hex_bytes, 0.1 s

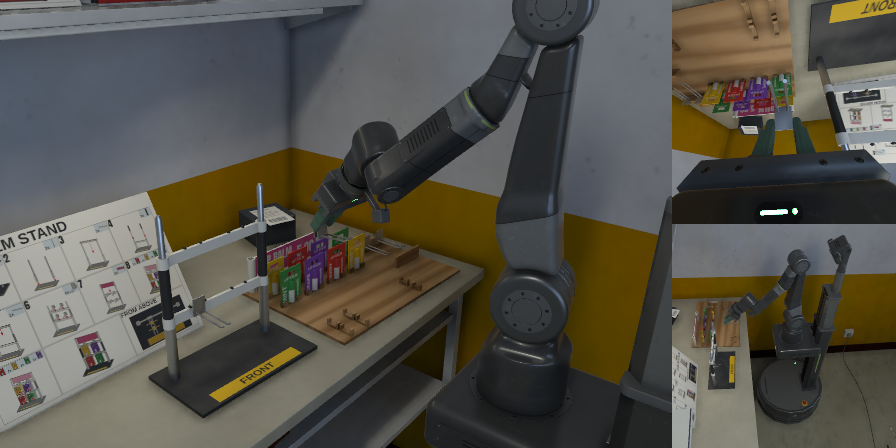R -20 470 1139, -42 79 45, -71 3 -70, 25. Base. Camera 708, 0 38 92, 100 -1 0

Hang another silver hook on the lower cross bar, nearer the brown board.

8108DB8217FC7E27F9FF8800800800
